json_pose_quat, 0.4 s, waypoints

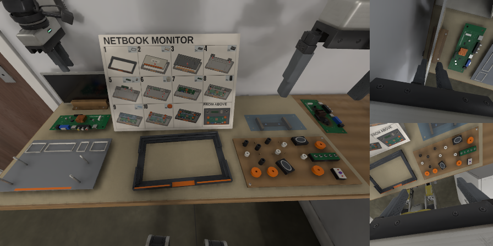R 344 -211 1112, 0 0 -100, 0 -100 0, 110. L 567 431 1028, 15 1 -99, -98 -10 -15, 21. Base. Head 4 47. Camera 119 5 1255, 68 4 -73, 7 -100 0
{"right": {"position": [0.344, -0.211, 1.112], "rotation": [0.000, -1.000, 0.000, 0.000], "gripper": 0.110}, "left": {"position": [0.567, 0.431, 1.028], "rotation": [0.054, -0.739, 0.669, -0.051], "gripper": 0.021}, "base": [0.000, 0.000, 0.000], "head": [0.066, 0.821]}

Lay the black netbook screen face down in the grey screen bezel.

{"left": {"position": [0.572, 0.425, 0.997], "rotation": [0.009, -0.739, 0.673, -0.008]}}
